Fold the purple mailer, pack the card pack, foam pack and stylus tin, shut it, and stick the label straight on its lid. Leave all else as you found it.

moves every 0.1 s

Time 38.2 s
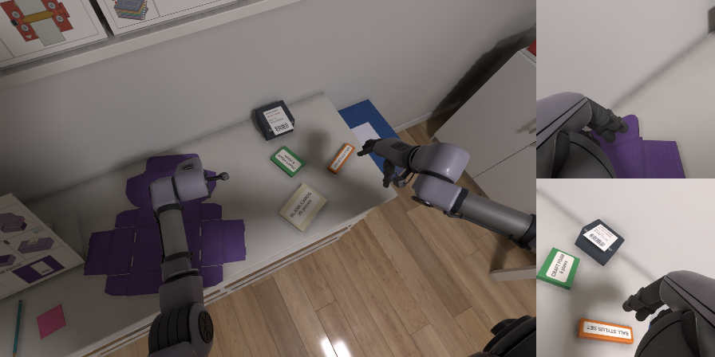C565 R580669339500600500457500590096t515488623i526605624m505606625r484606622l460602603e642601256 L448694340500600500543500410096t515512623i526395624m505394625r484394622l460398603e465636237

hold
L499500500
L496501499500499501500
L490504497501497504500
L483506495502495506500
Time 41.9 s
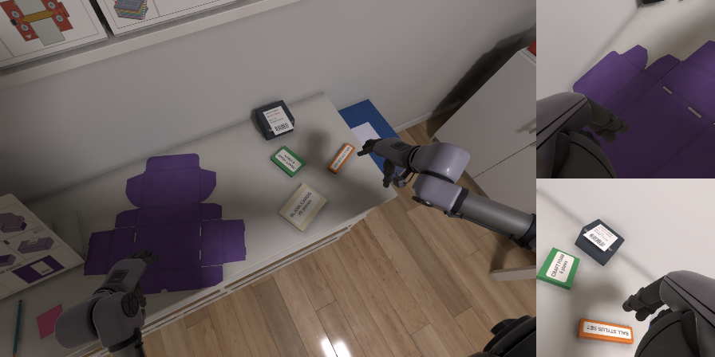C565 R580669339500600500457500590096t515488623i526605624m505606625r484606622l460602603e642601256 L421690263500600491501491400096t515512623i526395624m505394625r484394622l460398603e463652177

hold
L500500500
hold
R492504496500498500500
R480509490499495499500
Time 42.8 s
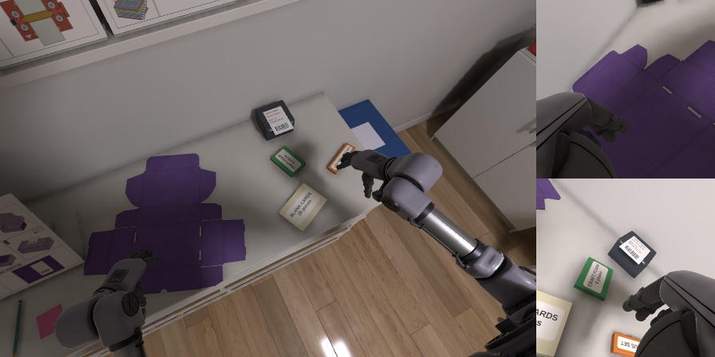C565 R565676332502600498444503583096t515488623i526605624m505606625r484606622l460602603e622632244 L421690263500600491501491400096t515512623i526395624m505394625r484394622l460398603e463652177

R460517481498490498500
R461517482498490498500
R461518482498489499500
R462517482498489499500
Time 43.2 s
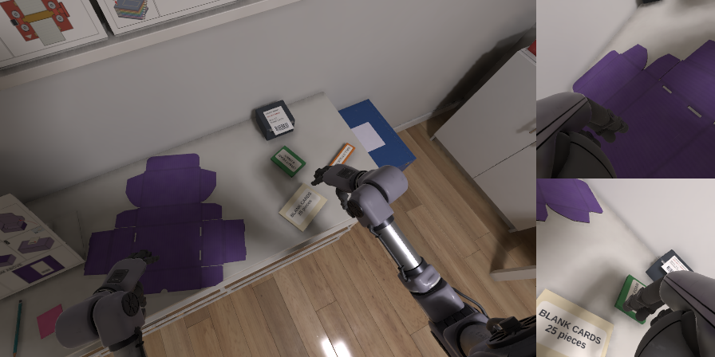C565 R548684323504600496431506573096t515488623i526605624m505606625r484606622l460602603e595648236 L421690263500600491501491400096t515512623i526395624m505394625r484394622l460398603e463652177

R465516483498491499500
R468514485499492499500
R481508491499494499500
R493503497
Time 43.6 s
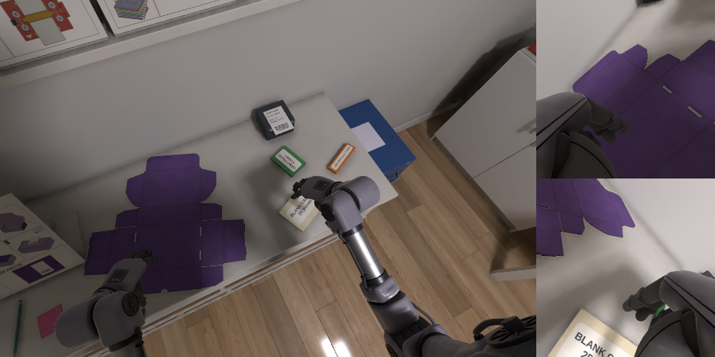C565 R535690317506600495424508564096t515488623i526605624m505606625r484606622l460602603e576652231 L421690263500600491501491400096t515512623i526395624m505394625r484394622l460398603e463652177

hold
hold
hold
Lt509495502i500496498m500499500
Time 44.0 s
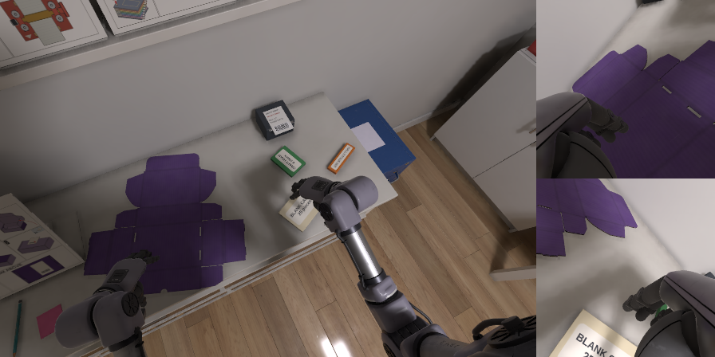C565 R534690317507600494423509563096t515488623i526605624m505606625r484606622l460602603e575652231 L421690263500600491501491400096t515512623i526395624m505394625r484394622l460398603e463652177

Lt540471500i501488494m500489498r500495499l500499499
Lt558440485i503472483m500473493r499485494l499495497
Lt547417465i504465474m500466486r498477488l497487490
Lt504414453i503472476m500472485r497474484l496482484
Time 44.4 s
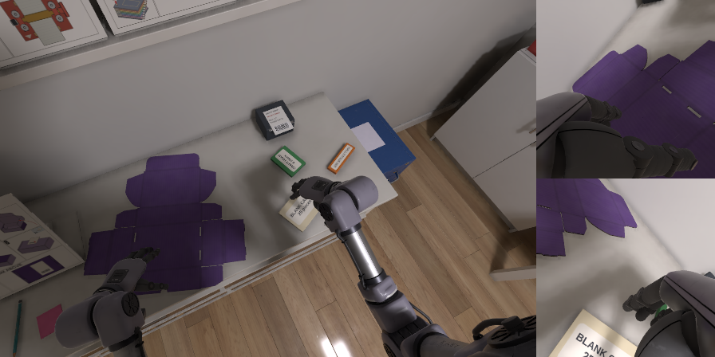C565 R534690317507600494423509563096t515488623i526605624m505606625r484606622l460602603e575652231 L421690263500600491501491400072t576456610i529370611m505367618r482379616l459393600e463652177

Lt483442466i502487487m500485489r498481487
Lm500490491r499487488
Lt487491497i500497496m500493493r499492492
Lt493496498m500495495l499496496
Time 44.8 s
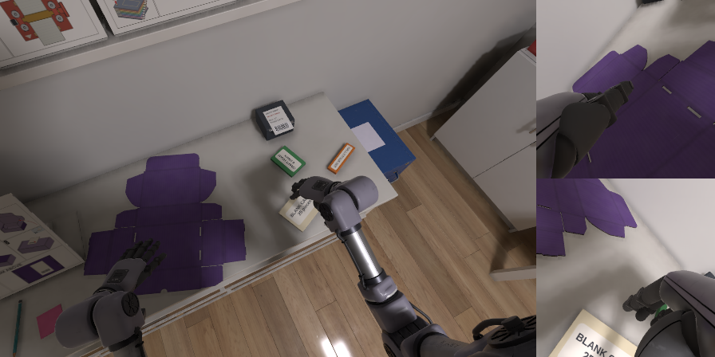C565 R534690317507600494423509563096t515488623i526605624m505606625r484606622l460602603e575652231 L421690263500600491501491400030t559398576i530359600m505349604r480357599l457382591e463652177

Rt509505502i500504498m500501500 Lr500498498
Rt540530500i501512494m500511498r500505499l500501499
Rt558560485i503528483m500526493r499515494l499505497 Ll499498497
Rt547583465i504535474m500534486r498524488l497513490 Ll499498497
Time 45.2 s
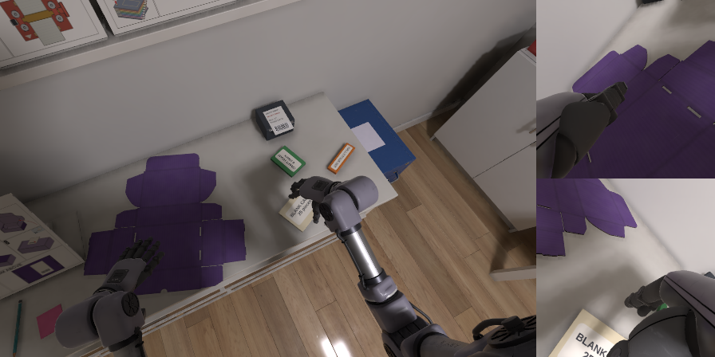C565 R534690317507600494423509563093t542504625i526611622m505614624r484609621l460602603e575652231 L421690263500600491501491400028t555396574i530359600m505347602r480355598l456379588e463652177

Rt504586453i503528476m500528485r497526484l496518484
Rt482558465i502513487m500516488r498517488
Rt478528484m500510491r499511490
Ri500503496m500507493r499508492
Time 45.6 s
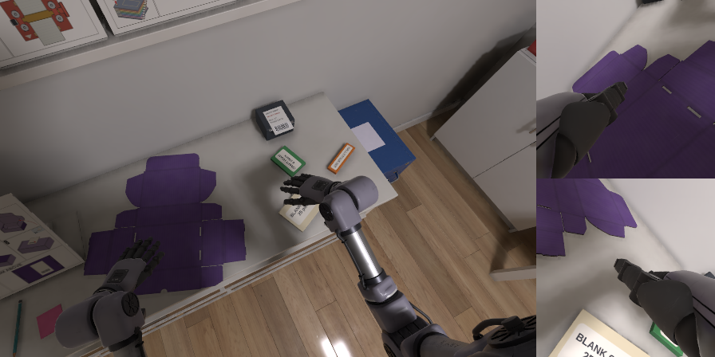C565 R534690317507600494423509563029t561601575i530641600m505649607r481639604l457617591e575652231 L421690263500600491501491400028t555396574i530359600m505347602r480355597l456380588e463652177

Rt498502499
Rt504495500l499503496
Rt503496500
Rt519488500
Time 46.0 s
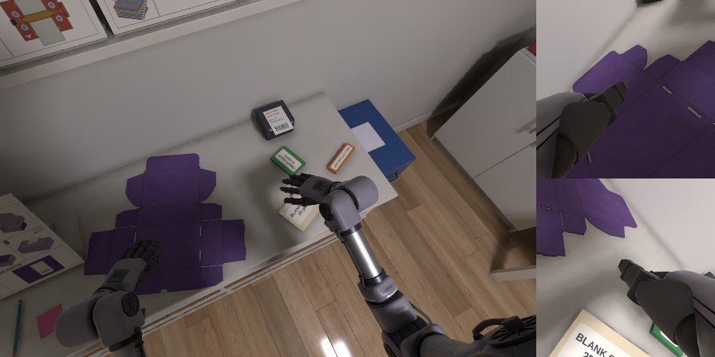C565 R534690317507600494423509563031t560601575i530641600m505653602r480644598l457618590e575652231 L421690263500600491501491400028t555396574i530359600m505347602r480355597l456380588e463652177

Rt528482498
Rt527481497
Rt524478495
Rt522475493
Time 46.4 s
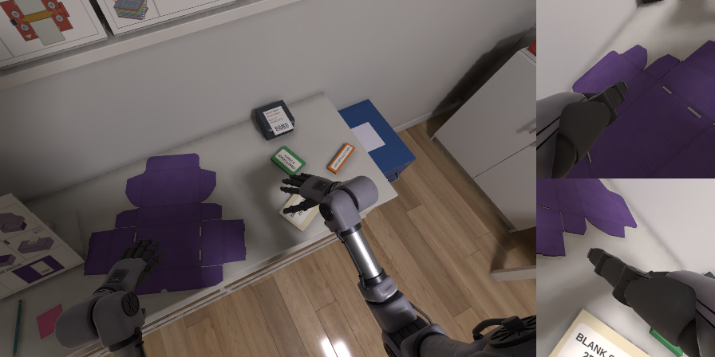C565 R534690317507600494423509563053t592578572i530641600m505653602r480644598l457618590e575652231 L421690263500600491501491400028t555396574i530359600m505347602r480355597l456380588e463652177

Rt520473491
Rt516473490
Rt512473490
Rt510472488
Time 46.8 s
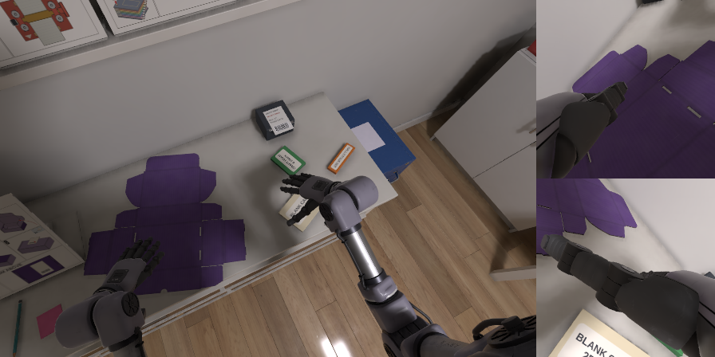C565 R534690317507600494423509563087t615545561i530641600m505653602r480644598l457619590e575652231 L421690263500600491501491400028t555396574i530359600m505347602r480355597l456380588e463652177

Rt507470487
Rt504469485
Rt501473487 B502504500
B507513500
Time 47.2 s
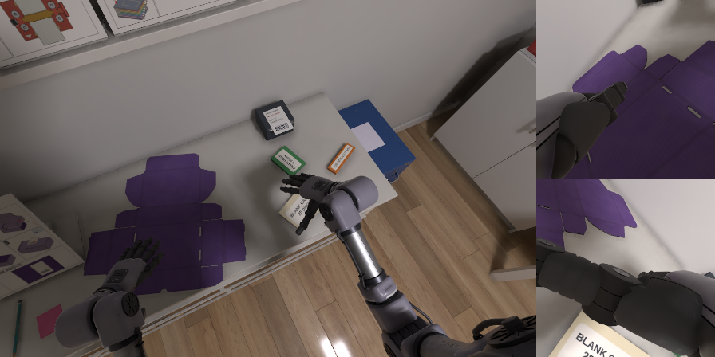C565 R534690317507600494423509563096t622508544i530641600m505653602r480644598l457619590e575652231 L421690263500600491501491400028t555396574i530359600m505347602r480355597l456380588e462652177

B513525500
B519537500
B523546500
B527551500
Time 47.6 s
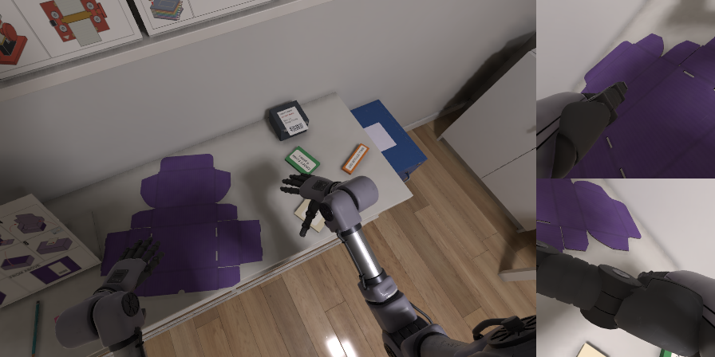C566 R531692315506600494423509563096t621501540i530641600m505653602r480644598l457619590e571655229 L417692261500600491501491400028t555396574i530359600m505347602r480355597l456380588e459655175

L499500500 B529554500
B528554500
B527553500
B523546500
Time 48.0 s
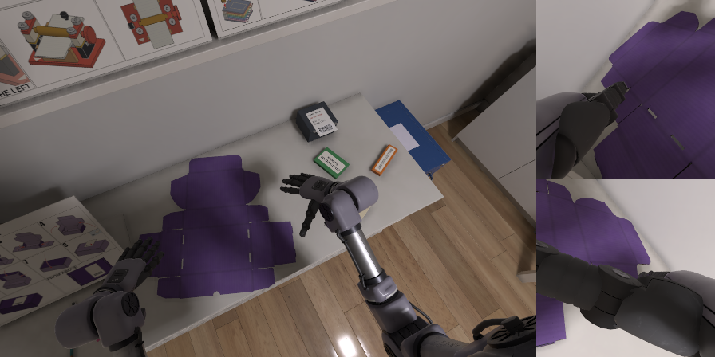C565 R532690318506600494424509564096t621501540i530641600m505653602r480644598l456619589e569652231 L418689265500600491500491400028t555396574i530359600m505347602r480355597l456380588e456652179

B519538500
B515528500
B509517500
hold
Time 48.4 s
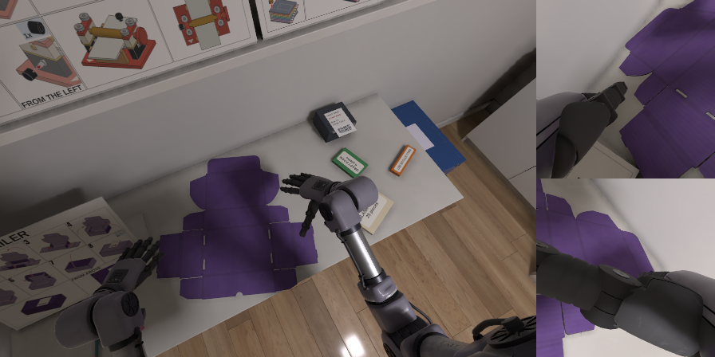C565 R532691313506600494424509564096t621501540i530641600m505653602r480644598l456619589e572653226 L418691260500600491500491400028t555396574i530359600m505347602r480355597l456380588e459653173

hold
hold
hold
hold
